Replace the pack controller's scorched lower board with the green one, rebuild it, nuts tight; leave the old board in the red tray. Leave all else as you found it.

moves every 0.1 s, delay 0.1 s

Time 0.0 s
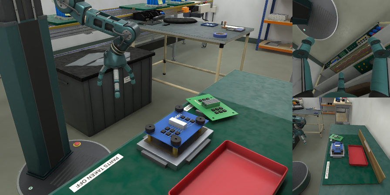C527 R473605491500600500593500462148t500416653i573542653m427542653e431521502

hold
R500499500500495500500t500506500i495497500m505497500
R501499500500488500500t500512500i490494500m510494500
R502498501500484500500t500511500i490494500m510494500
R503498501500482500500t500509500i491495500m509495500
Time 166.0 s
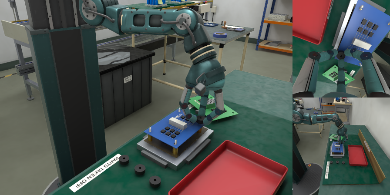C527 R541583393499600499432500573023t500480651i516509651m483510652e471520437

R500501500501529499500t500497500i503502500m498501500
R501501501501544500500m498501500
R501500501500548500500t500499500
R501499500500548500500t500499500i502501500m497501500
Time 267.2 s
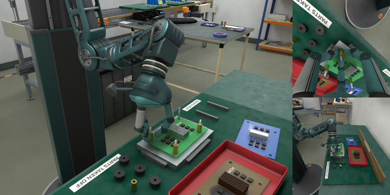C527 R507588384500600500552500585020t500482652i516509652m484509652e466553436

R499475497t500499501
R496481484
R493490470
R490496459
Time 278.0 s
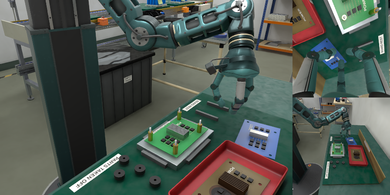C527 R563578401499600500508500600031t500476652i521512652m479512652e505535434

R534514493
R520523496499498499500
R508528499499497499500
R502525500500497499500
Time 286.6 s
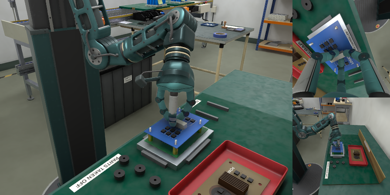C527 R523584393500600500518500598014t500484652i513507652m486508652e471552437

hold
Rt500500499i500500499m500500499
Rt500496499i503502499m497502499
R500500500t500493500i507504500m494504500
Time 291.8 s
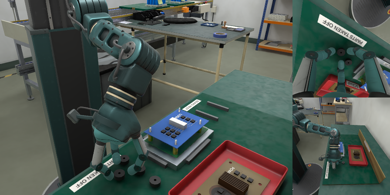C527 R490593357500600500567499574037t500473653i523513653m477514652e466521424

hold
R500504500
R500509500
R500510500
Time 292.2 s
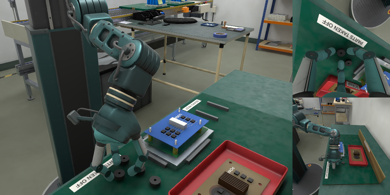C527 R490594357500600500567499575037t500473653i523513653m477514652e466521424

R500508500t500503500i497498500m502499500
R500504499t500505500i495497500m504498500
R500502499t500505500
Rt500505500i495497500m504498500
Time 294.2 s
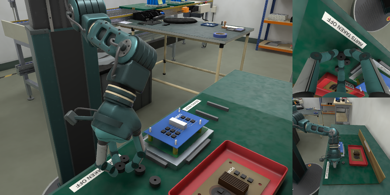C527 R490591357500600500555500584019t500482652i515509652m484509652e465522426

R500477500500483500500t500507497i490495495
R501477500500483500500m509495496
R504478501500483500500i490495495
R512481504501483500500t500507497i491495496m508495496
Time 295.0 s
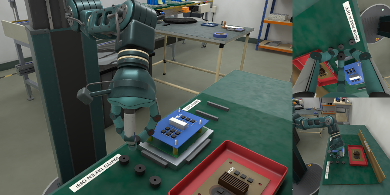C527 R498576360500600500509500600020t500482652i515509652m483510652e462523432

R535502513500483499500t500509497i488494494m511493495
R532501513500483499500t500511495i486493492m514492493
R529500511500484499500i485493492
R524501509500484500500t500509495i487493493m512493494
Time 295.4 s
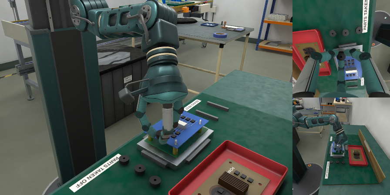C527 R513577366500600500483500598019t500482652i515509652m484509652e465523432

R519501507501483500500t500508496i488494494m511493495
R514500505501483499500i488494495m511494495
R510500503500484499500t500510496i486493493m513492493
R504500502500490500500t500511495i485493492m514491492
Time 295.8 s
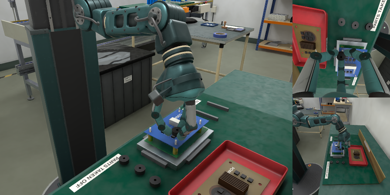C527 R522577369500600500455500590019t500482652i515509652m483510652e467522431

R501500501500497500500i486493493m514492493
Rt500510496i486494493m512493494
Rt500509496i487494493
Ri487494493
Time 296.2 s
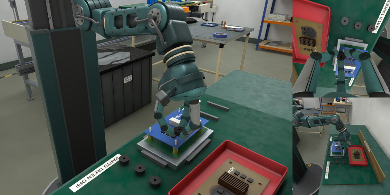C527 R523577369500600500450500587019t500483652i515508652m484509652e467522431

Ri488495494m511493495
R499500500t500508496i488495494m510494495
Rt500508497i489495495
Ri489495495
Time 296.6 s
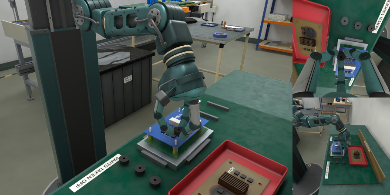C527 R523577369500600500450500587019t500482652i515508652m483510652e467522431

Ri489495495
Rt500507497i489496495
Ri490497495m508495496
Rt500505498i492497497m507496497 B499500500
Ri493498497m506496497 B495500501
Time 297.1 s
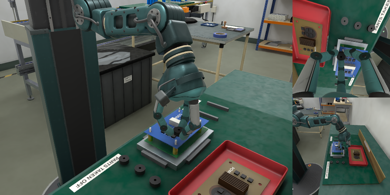C527 R523577369500600500451500587019t500482652i515509652m483510652e467522431

Ri493498497 B493500501
R499500501t500504498i493498497m506496498
Ri493498497m505496498
Ri493498497
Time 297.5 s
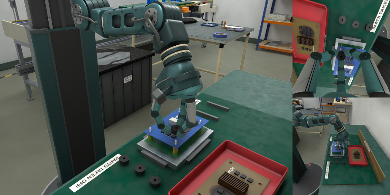C527 R522577372500600500450500587020t500482652i515509653m483510652e466522433

Ri493498497m507496497
Rt500505498i492498497m507495496
Ri492498497m508495496
Ri492498496
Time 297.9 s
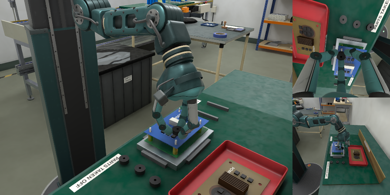C527 R522577371500600500450500587020t500482652i515509653m483510652e466522433

Rt500506497i491497496m508495496
Ri491497496m508495496
Rt500507497i490497496m509494496
Rt500508497i488496495m510493495
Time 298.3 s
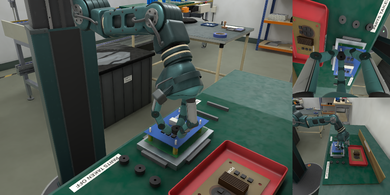C527 R522577371500600500450500587020t500482652i515509652m483510652e466522433

R500501500t499509496i486495493m512492494
R500502500i487495494m512492494
R500503500i488496494m511493494
R500503500t499508497i488496495m510493495
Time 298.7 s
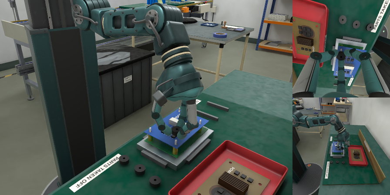C527 R522578371500600500450500587019t500482652i515509652m484509652e466522433

R500503500i488496495
R500502500i489496495
R500501500t499507497i489497495m509494495
Rt500506497i491497496m508495496
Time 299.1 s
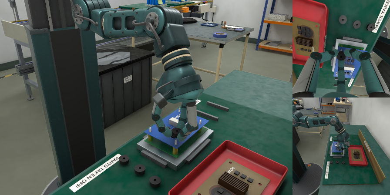C527 R522579371500600500450500587019t500482652i515509652m484510652e466522433

Rt500505498i492498497m507495497
R500500500i492498497m507495497
Ri492498497
Ri492498497m507495497
Ri493498497m506496497
Rt500504498i493499497m506496497
Ri494499497m506496497
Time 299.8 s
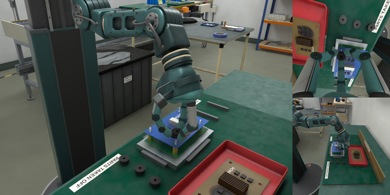C527 R522579371500600500450500587020t500482652i515509653m483510652e466522433

Ri494499497m505496497
R500501500t500505498i492498497m508494496
R499504500t499508497i488496495m511493494
R499507500t499510496i485495493m513491493
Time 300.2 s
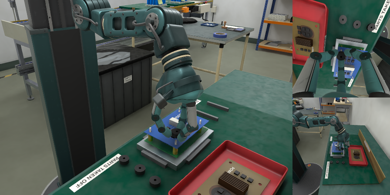C527 R522579371500600500450500587020t500482652i515509652m483510652e466522433

R499507500i486495493m513492493
R499506500t499509496i487496494m511493494
R500506500t499508497i488497495m510493495
R500506500t499507497i489497495m510493495
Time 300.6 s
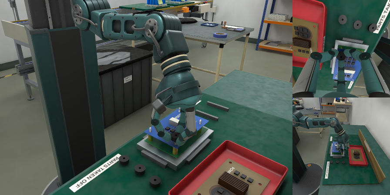C527 R522582371500600500450500587019t500482652i515508652m483510652e466523433

R500504500i490497496m509494496
Ri490498496m509494496
Rt499506497i491498496m508494496
Ri491498496m508494496
Ri492498497m508495496
Ri491498496m510493494
Rt499508496i488497495m512492493
Rt499509496i488496494m513492493
R501500501500506500500t499507497i490498496m511493495
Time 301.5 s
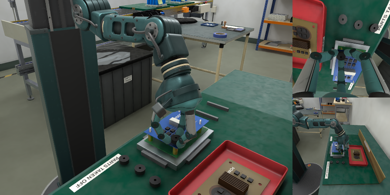C527 R522584371500600500450500587019t500482652i515509652m484509651e466522433

R501500501500524500500i491498496m510493495
R501500501500540500500t499507497i490497496m511493495
R501501501500549500500t499509496i488497495m512492494
R501501501500554500500t499510496i487496494m513491493
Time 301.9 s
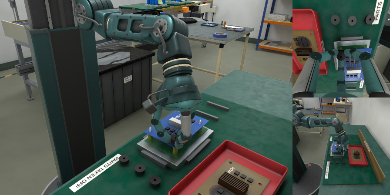C527 R522584371500600500481500598019t500482652i515509652m484509652e469522432

R501500500500555500500t499510496i486495494m513491493
R501500500500555500500t499510496i486495494m513491493
R501500500500555500500t499510496i486496494m512492494
R501500500501556500500t499509496i487496494m511492494
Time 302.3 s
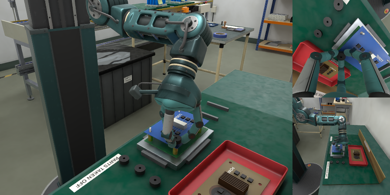C527 R522584371501600500559500581019t500482652i515509652m484509652e480517426

R501500499501556500500i488497495m510493495
R501500499501555501500t499508497i489497496m510493495
R501500499501555501500t499507497i490497496m509493495
R500500499501555500500t499507497i490498496m509494496
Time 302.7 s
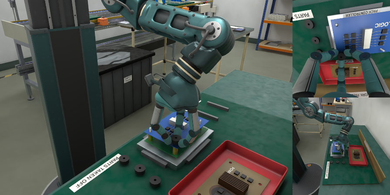C527 R522584371500600499599500511019t500482652i515509652m484509652e491507414

R500500499501555499500t499506497i491498496m508494496
R500500499501556500500t499506497i491498496m508494496
R500500499500556500500i491499497m507495497
R499500499500556500500t499507497i489497496m511492494
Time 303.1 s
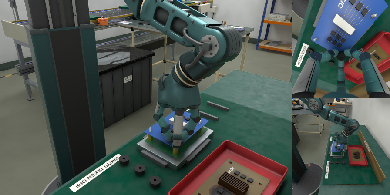C527 R522584371500600500575500434020t500482652i515509652m484509652e494497403

R499500499501556499500t499509496i487496494m513491493
R499500499501555499500t499510496i486496494m513491493
R499500499500555499500t499509496i486496494m512492494
R499500499500556499500t499509496i486496494m511492494
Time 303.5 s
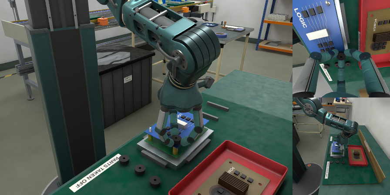C527 R522584371499600500502500400019t500482652i515509652m484509652e485503403

R499500500500556499500t499509496i487496494m511493494
R498500500500556499500i488497495m510493495
R498500500500556499500t499508497i488497495m510493495
R499500500500555499500t499508497i488497495m510493495
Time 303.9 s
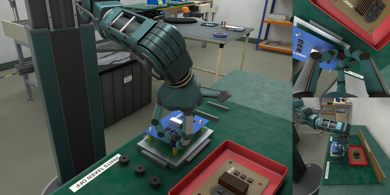C527 R522584371499600500435499424019t500482652i515509652m484509652e474514413

R499500501500555499500t499508497i489497495m510493495
R499500501499555499500t499506497i491498496m508495496
R499500501499554500500t500502499i497499499m503498499
R499500501500551500500t500499500i501500500m499500500
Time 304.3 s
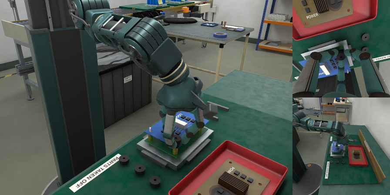C527 R522584371499600500400499508019t500482652i515509652m484509652e467521426

R500499501499534499500t500499500
R500498501499512499500t500498500i501501500m498501500
R500498501500487500500t500498500i502501500m498501500
R500498500500464500500t500495500i505503500m496503500
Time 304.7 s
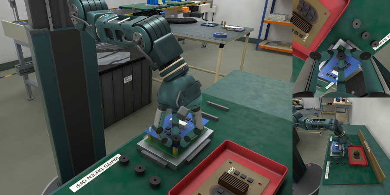C527 R522584371500600500416500554024t500480653i517510653m483510652e465522431

R500499499500452500500t500494499i506503499
R500500499500448500500m497502500
R501499499500446499500t500498500i502501500m498501500
R501499499500445499500
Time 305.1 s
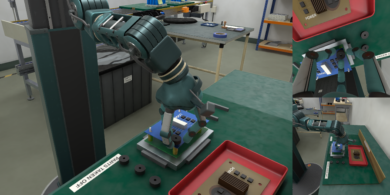C527 R522583371499600500400499492034t500473652i522513652m479512652e467520424

R500500499500445500500
R500500499500446500500
R501500500500446500500
R501500500500445500500
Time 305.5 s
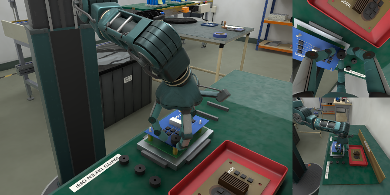C527 R522583371500600499438500421036t500473652i523513653m478513652e475513412

R501499500500445500500
R501499500500446501500
R500500500500446501500
R500500500501446500500
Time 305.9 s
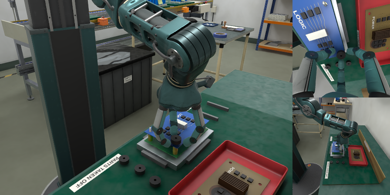C527 R522583371500600499517499401036t500473652i522513653m478513652e486502403

R501499501500446500500
R501499501500445500500
R500500501500445501500
R500500500499446500500
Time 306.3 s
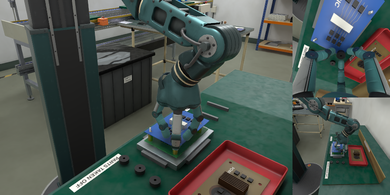C527 R522583371501600500584500446036t500473652i522513653m478513652e494499404

R500500501499446500500
R499500501500446501500
R499500500500446500500
R500501500500446500500
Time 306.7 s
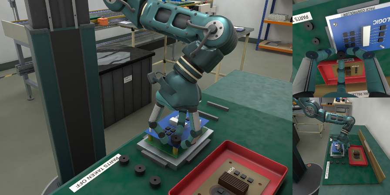C527 R522583371500600500597500525036t500473652i522513653m478513652e490508416

R500501501499446500500
R499500501499445500500
R499500501500445500500
R499500501500446500500
